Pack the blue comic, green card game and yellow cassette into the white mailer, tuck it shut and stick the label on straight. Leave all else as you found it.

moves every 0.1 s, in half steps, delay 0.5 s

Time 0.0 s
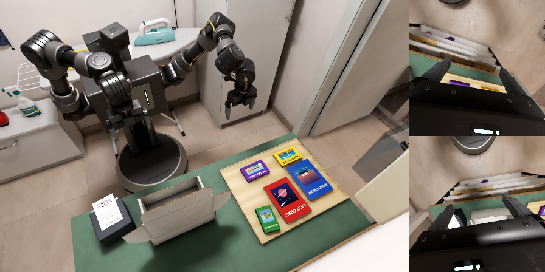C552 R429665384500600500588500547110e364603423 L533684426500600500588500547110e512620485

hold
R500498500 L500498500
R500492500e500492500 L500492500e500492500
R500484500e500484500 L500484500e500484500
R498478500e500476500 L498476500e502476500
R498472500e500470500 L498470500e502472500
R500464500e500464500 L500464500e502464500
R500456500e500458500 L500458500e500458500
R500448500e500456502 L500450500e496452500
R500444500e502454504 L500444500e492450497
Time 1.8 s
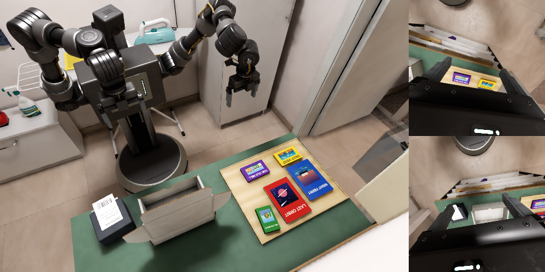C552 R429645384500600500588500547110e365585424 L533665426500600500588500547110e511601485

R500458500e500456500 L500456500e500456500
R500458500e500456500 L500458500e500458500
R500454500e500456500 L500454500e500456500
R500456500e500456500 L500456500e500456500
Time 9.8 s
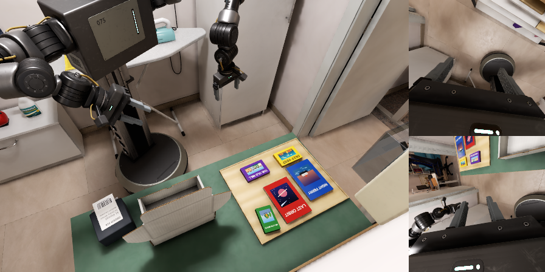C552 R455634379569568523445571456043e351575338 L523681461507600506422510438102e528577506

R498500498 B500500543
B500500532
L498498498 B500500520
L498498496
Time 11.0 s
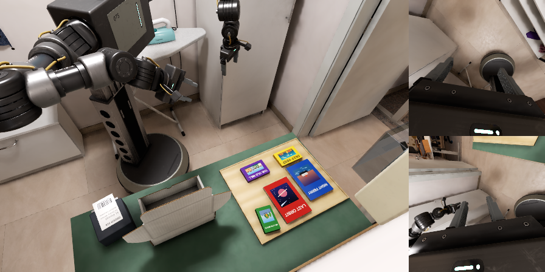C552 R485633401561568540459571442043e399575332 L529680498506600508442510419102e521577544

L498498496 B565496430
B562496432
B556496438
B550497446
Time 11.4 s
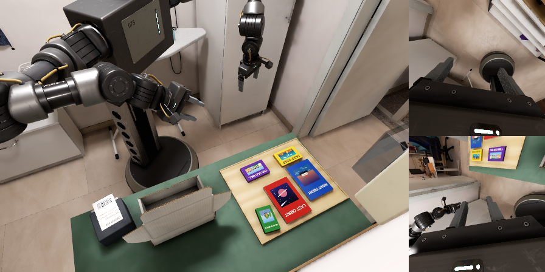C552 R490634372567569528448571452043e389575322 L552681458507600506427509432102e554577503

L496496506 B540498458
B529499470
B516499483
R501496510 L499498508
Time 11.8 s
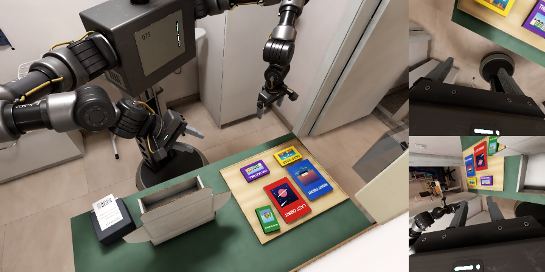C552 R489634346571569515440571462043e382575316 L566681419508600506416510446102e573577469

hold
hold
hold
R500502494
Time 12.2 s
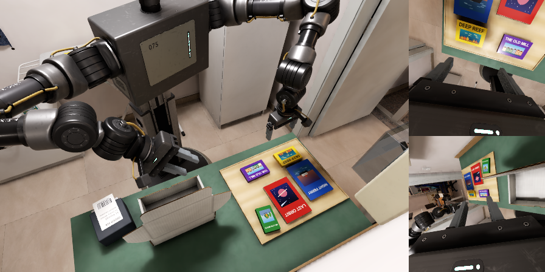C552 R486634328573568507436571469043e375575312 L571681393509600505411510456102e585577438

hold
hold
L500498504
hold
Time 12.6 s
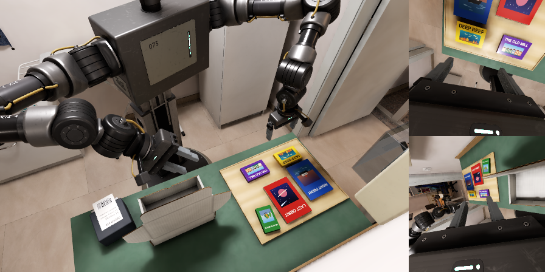C552 R486633330573568506436571469043e376575311 L570681394509600504411510456102e586577436

hold
R541522517 L528522470 B500500500
R580544536 L556544438e494550468
R607558547 L573558423500502500500e491568459
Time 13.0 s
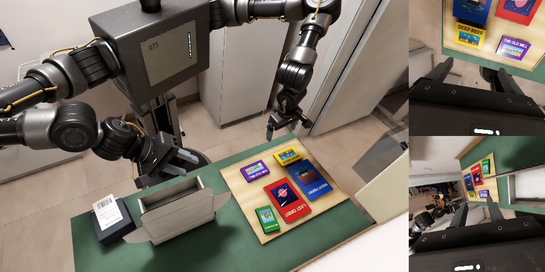C552 R486634329573568507436571469043e375575312 L571681393509600504410510457102e586577436

R611558548 L577560423
R607556551e651510486 L575556425e473570450
R597552551e643518496 L567550426e466574444
R589552546500502498500e634526505 L561548430
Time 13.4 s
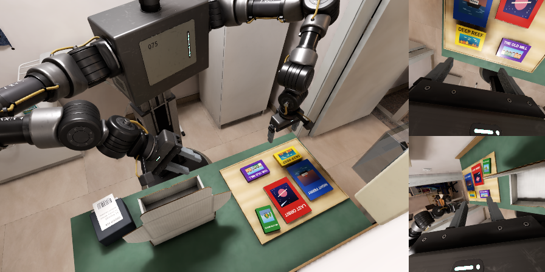C552 R490636332573568506436571469043e379574310 L573683390509600504410510457102e586578435

R585554542 L561550432
R589558540 L545536451498502498500
R593564540 L522516475
R595570543e614556532
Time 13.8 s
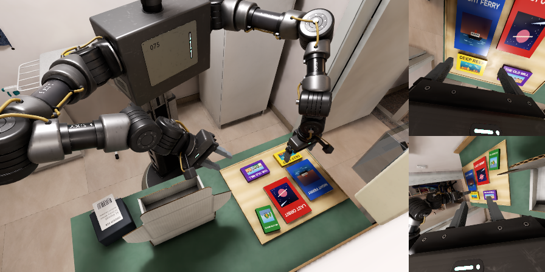C552 R515649343572569507436570469043e416576305 L591696373508600505410509457102e581595423

R591572544
R589574540 L500498502500500500500
R588578536
R586582532498502500500e583572552
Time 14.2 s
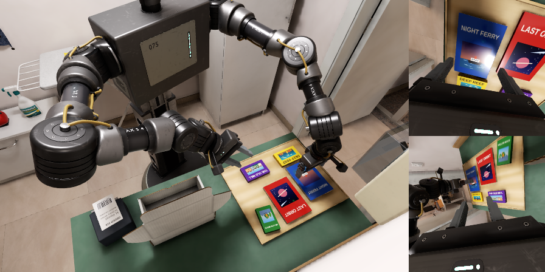C552 R530659350573568506436571470043e434581307 L599703363509600504410510458102e572606413

R586586534e580568558
R586584536
R584582536
R559560524
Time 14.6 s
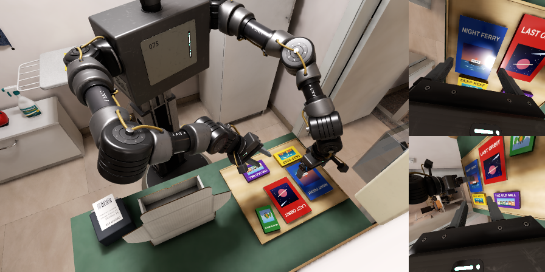C552 R551676359573568506436571470043e459598317 L599703363509600504410510458102e571607412

R525528510
R504504498
hold
hold
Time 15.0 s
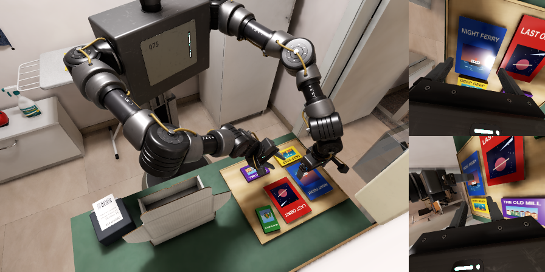C552 R567691365573569506436570470043e472608326 L599703363509600504410510458102e571607412

R506518500 L500528500
R514536499 L500556500e482558493
R516548497502502500500 L498568500e476570492
R514542495 L498554498e476558492
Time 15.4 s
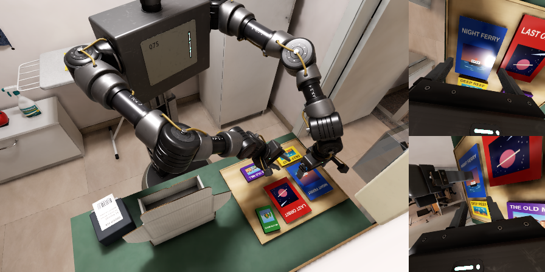C552 R572697368573568505436571470043e477616333 L599703363509600504410510458102e571607412

R508526499 L498540498e476540492
L498530500e478530495
L500524500e482524495
R498500500 L500520500e484522497
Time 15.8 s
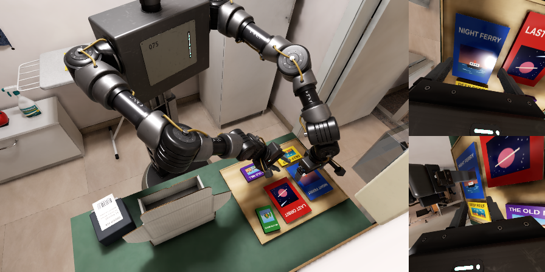C552 R574701368573568505436570470043e478619334 L599710363509600504410510458102e569612411

R500502498 L500518500498502500500e494520500
L500518500e498516502
Le500512502
hold
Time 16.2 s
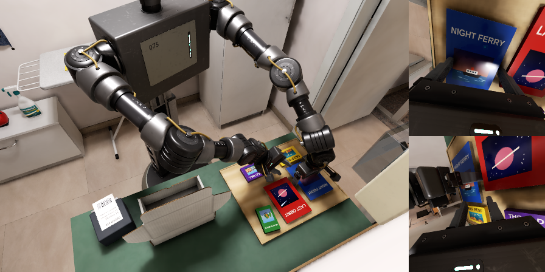C552 R575706367573568505436571471043e479624337 L599718363509599504410510458102e563622409

hold
hold
hold
R506504496
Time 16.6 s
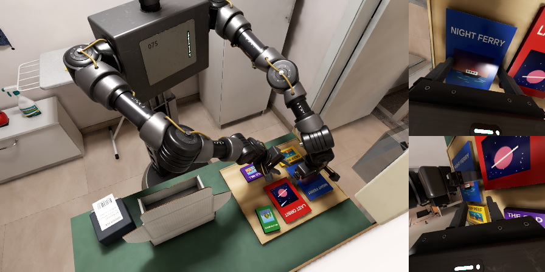C552 R575706368573568505436571471043e479624337 L599718363510599504410511458102e563624409

hold
R506504496
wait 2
R502502498
L502518500500502502495
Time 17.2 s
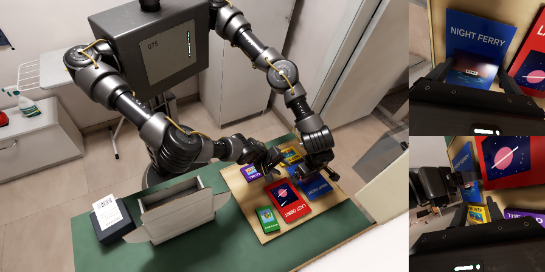C552 R575706367573568505436571471043e479624337 L599718363510599504410510458102e563624409

L504518502
L504520502500500502495
L500520502500500502495
L500518502498500506500
L502514502493502516495
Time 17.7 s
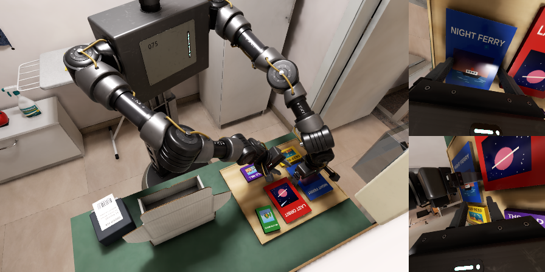C552 R576706367573568505436571471043e479624337 L599718363510599504410510458102e563624409

L504508502490502523500
L504506502488500529495
R512506499 L506506504488500529500
R530514496 L506506504488500527495
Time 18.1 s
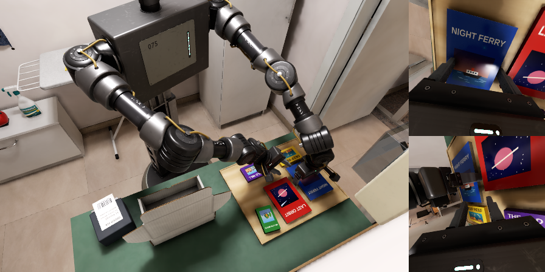C552 R575706367573568505436571471043e479624337 L599718363510599504410511458094e562624408

R546522497 L506506504488500523500
R554526500 L506510504493500516495
R550524501
R544520503e517530545
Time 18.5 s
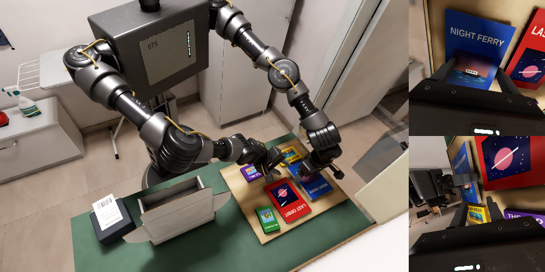C552 R576706367573568505436571471043e479624337 L599716363495600497409494459091e565624410

R538516503
R538514505 L506516504498500502504
R534512506498498500495 L506516504498500504508
R516516503 L506516504500500504510
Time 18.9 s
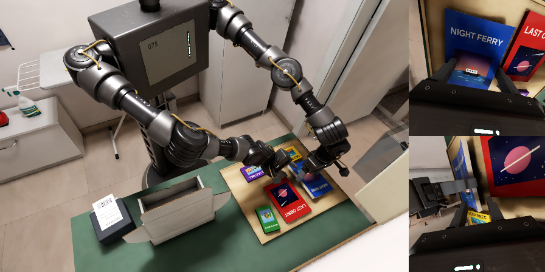C552 R585710367573568505436571471043e484629346 L599715363486599493410484459090e567624412

R502516496500500500495
R496514494500502500495
R496512494
R500508498500500500495 L509518509498500504495
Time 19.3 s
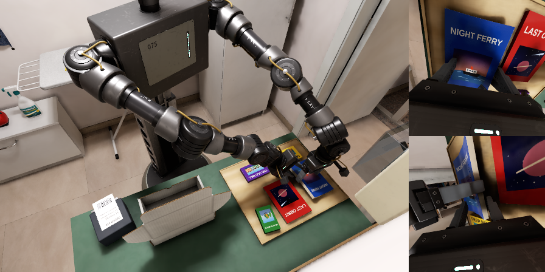C552 R592712368573568505436571470043e488634355 L599715363486599493410484459089e567624412

hold
R506504500500500502495 L506516506498500504497
L504516506500500502500
R506502500500500500495
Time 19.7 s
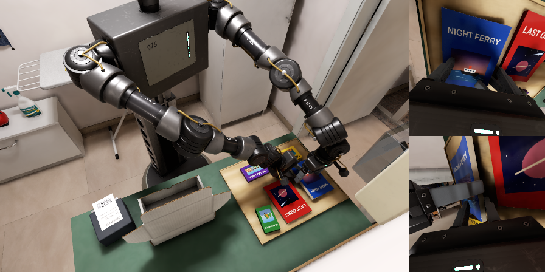C552 R591714367573568505436571470034e487635356 L599715362486599493410484459097e566624412

hold
R506500500500498500495
hold
R506502500500500500495
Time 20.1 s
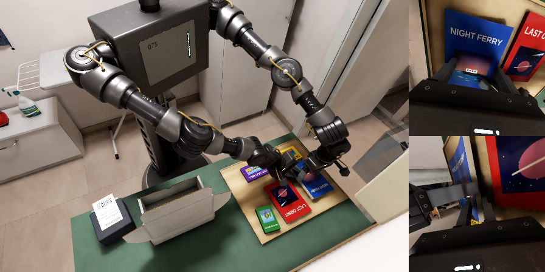C552 R590715367573569504435570470024e487635355 L600715363486599493410484459088e567624412

hold
R506504500500500500495
R506504500500500502504
hold
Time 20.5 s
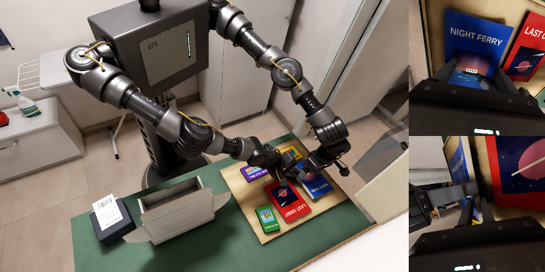C552 R590715367573568505436571470020e487635355 L600715363486599493410484459088e567624412

hold
R506504500500500500492 L502512504500500504514
L504504504
R506506500 L511482509
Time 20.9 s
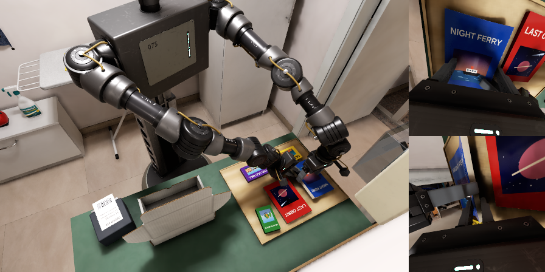C552 R590715367573568505436571470018e487635354 L600715363486599493410484459088e567624412

R504500500 L527456516
R498468498498500504494 L547434523
R490430493 L558420528
R483408491 L558418538498506500500
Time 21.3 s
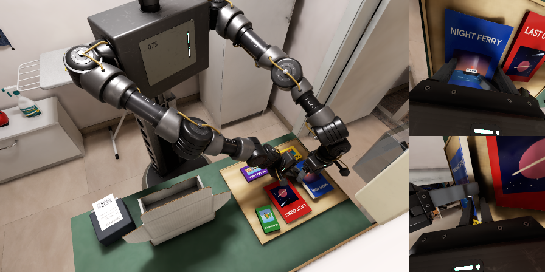C552 R590714367574567505437572471016e486635354 L600715363486599493410484459088e567624412

R477402490500500502495 L547426543498514498500
R465394488e474412436 L522446554496526498503
R451386485502500502496e461404427 L496468558492538497504
R429390487502502502496e451404426 L478478561490546497500
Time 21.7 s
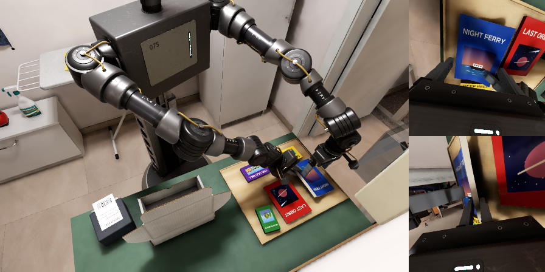C552 R591708367574568505436571470014e486630349 L608703367484598492410483459102e574615416

R410396492504508504500 L468478560488548495500
R394410497509520511500 L460480555490548495500
R384416498513532517500 L456482553490548495504
R381426504515538519500e469414482 L455484549490548497500
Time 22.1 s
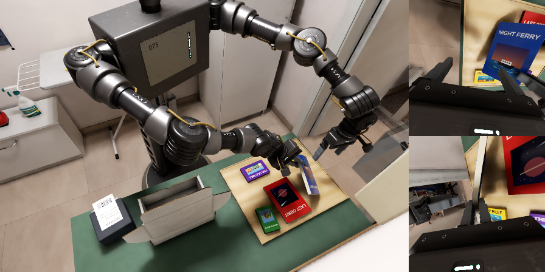C552 R583687364573568505436571471012e481613336 L613692377485598492405483476106e586602430

R381426504515542519500e476404494 L453486549490548497500
R381428504515544519500e480396507 L451486545490548495500
R378426502513546519500 L445486542490548495500
R376426502511548519500 L443484538490548495500
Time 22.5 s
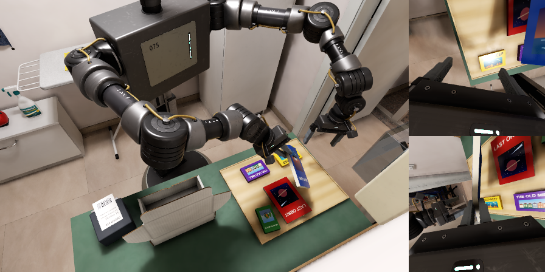C552 R566670363570572501430568480012e472600326 L608688387486598490401486506110e594596445

R378426502509548517500e473370542 L443484536490548495500
R380426502509548515500e458356555 L443488536490548495500
R386430502507546513500e448358561 L448488535490544495500
R424456503503530510500e463412544 L464492524494528496500
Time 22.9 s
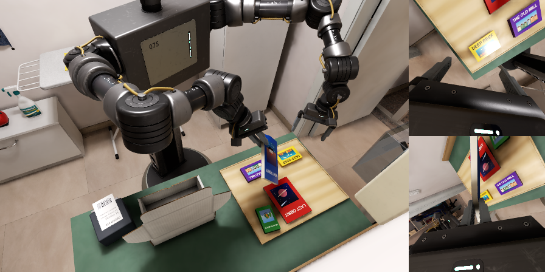C552 R542655364559580490420559509012e467581324 L598685396485598488409491540110e598590459

Re485464521
R496500498502504502500
L504502494502500502500
hold
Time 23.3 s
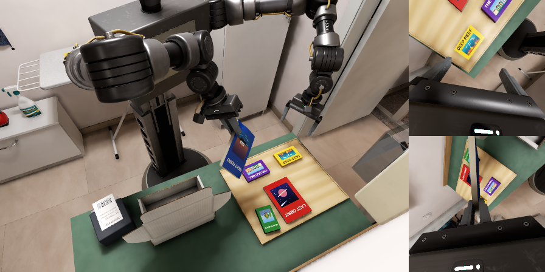C552 R517640364545587478422550539012e460556331 L586682404485598486427498569110e599587468

hold
hold
hold
R498500502
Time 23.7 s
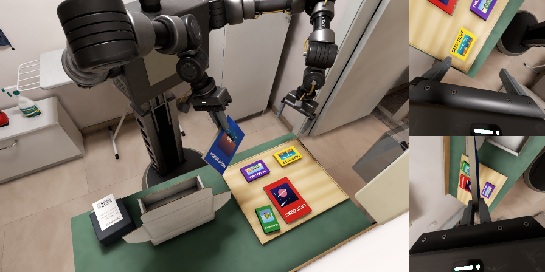C552 R511636364540588475425547546012e455544337 L583682406485598486433501574110e599586471

R496498504 L500502500
R496496506
L498500504
hold
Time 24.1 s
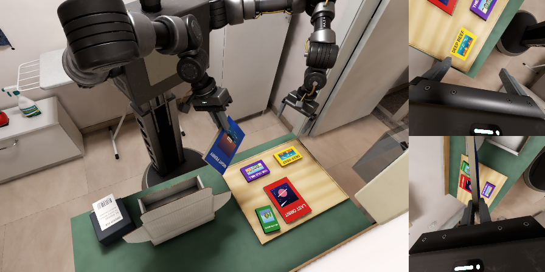C552 R510636364540588475425547547012e455544337 L583681406485598486433500575110e599586471

hold
hold
B500500499
B498500491
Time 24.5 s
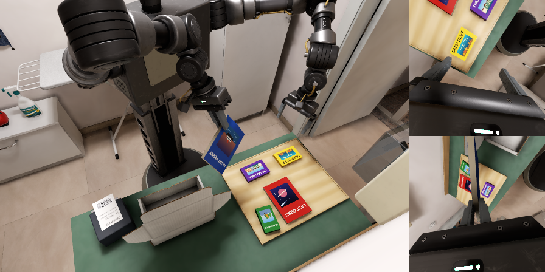C552 R510636365540588475425547547012e455544338 L583682406484598486433500575110e600586471

B495500476
R496498500 L496498498 B491500459
R492498497 B489501445
B487501436
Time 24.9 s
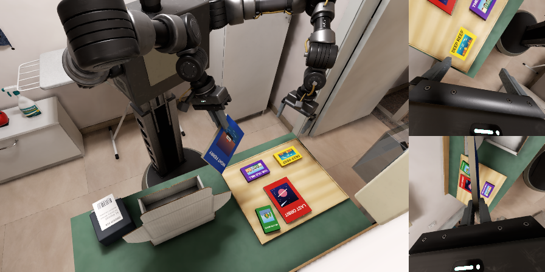C552 R510636365540588475425547547012e455544338 L583682406485598486433500575110e600586471

B485501431
L500500500 B484501428
R500498504 B485501430
L500498502 B487501435
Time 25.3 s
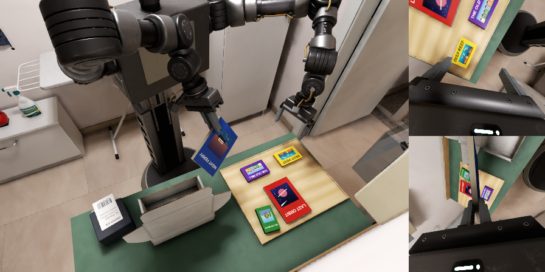C552 R501636362537588472429547553012e447544339 L578682397483598487440500580110e599586463

B488501444
B491501456
R502500500 L502500500 B494500473
L506502502 B497500488
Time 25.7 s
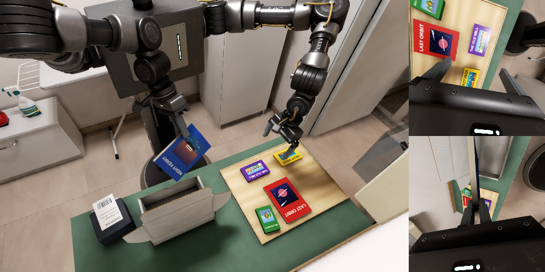C552 R474636357530588464443547568012e414544348 L557682374481598492460500592110e592586430

R508500503 L508502505
hold
hold
hold
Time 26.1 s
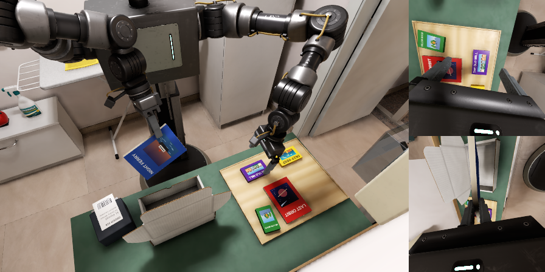C552 R459636357526588460452547574012e399544356 L543681363480598494472500596110e587586416

hold
hold
L500500500
hold
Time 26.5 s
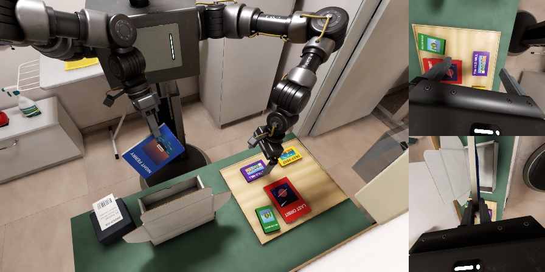C552 R459636358525588460453547575012e398544357 L543682363480598494473500596110e586586414

hold
hold
R515546479496508506500
R533594460491516511500e603560487
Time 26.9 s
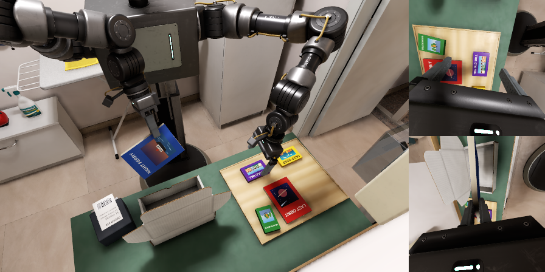C552 R458636358525588460453547575012e397544357 L543681363480598494473500596110e586586414

R544622449489520515500e630568501
R548620445489522513500e624572508
R544618447489522513500e614590508
R538616448487520513500e598614501
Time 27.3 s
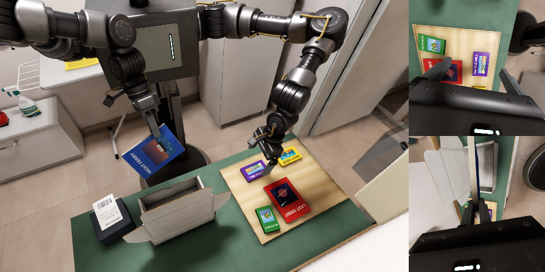C552 R459636358525588460453547575012e398544357 L543682363480598494473500596110e586586414

R533614450489518511500
R531610452491516509500
R529602454494510506500
R525594460e519608491
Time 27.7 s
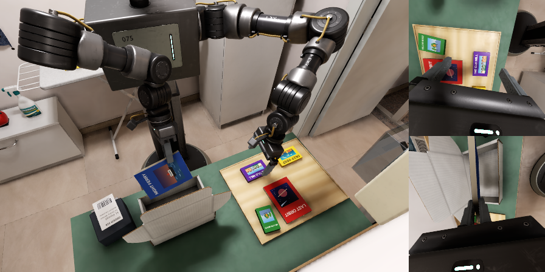C552 R468660347510587452460547578012e420557356 L543682363480598494473500596110e586586414

R516582469e497598484
R505574482e493590485
R496560498e493574491 Le500498500
R493552514e496556498
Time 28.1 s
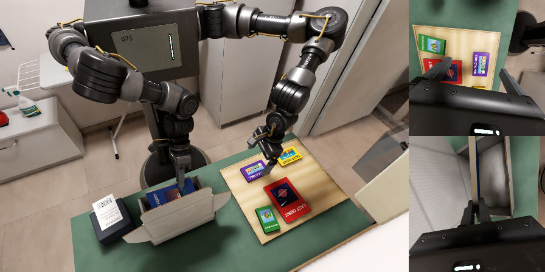C552 R475686336496584446466549580012e439585357 L543682363480598494473500596110e586586414

R493544520e500540502
R493544522
R493542518
R493540514504500500513e496538502
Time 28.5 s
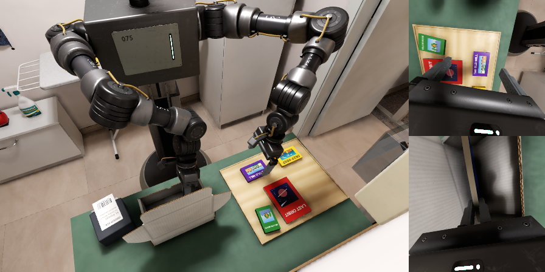C552 R477700332496584445466550580012e438599355 L543682363480598494473500596110e586586414

R495526508e494528500
hold
R498504500
hold
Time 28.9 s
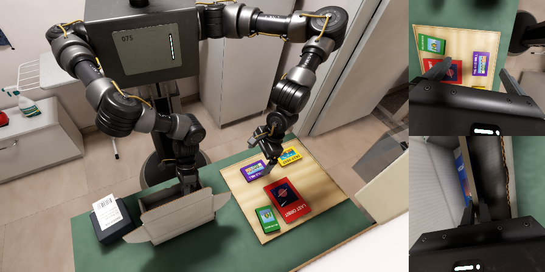C552 R476709336496583444466552579012e439610356 L543682363480598494473500596110e586586414

hold
hold
hold
hold
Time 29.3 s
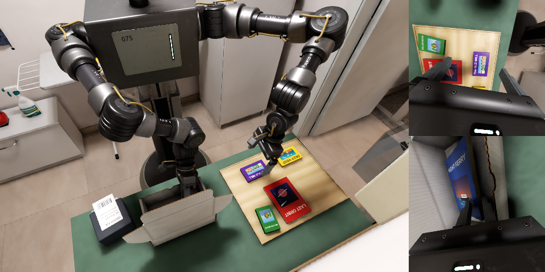C552 R475712337496583445466550579025e438614356 L543682363480598494473500596110e586586414

R500500496
hold
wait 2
R501472518
R504444536
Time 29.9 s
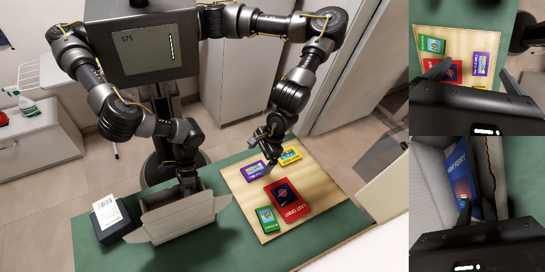C552 R475712337496584446466550580025e438614355 L543682363480598494473500596110e586586414

R505426546e519442509
R499424544502496504500e523426512
R478422523505480512500e496406498
R454422497509464519500e467388484 L501502492
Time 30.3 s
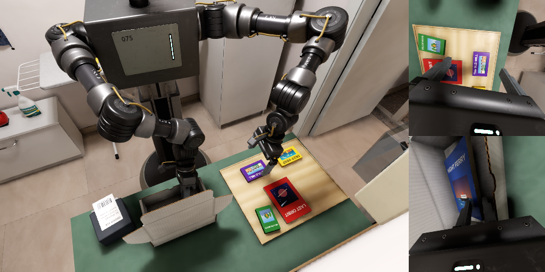C552 R475711337496584446466550580025e438613355 L543682363480598494473500596110e586586414

R428428471512450525500e430392465 L509512453
R411438458516442531500e399406453 L516524409
R399454453518436531500e375432447 L524532383
R393470455516436529500e367448453 L524534379500502500500
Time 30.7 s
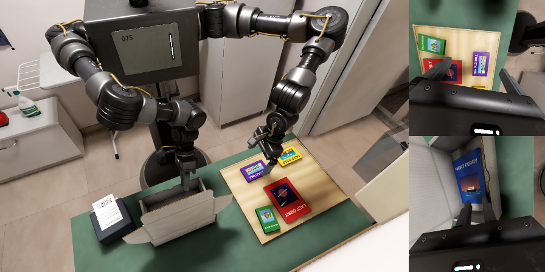C552 R475697345496584446463549579025e440603357 L543682363480598494473500596110e586585414

R391480458514436527500e362462461 L526536383
R388486462514434527500 L526542387
R388490464514434525500e336500469 L520564407
R392494467513436521500 L515582429
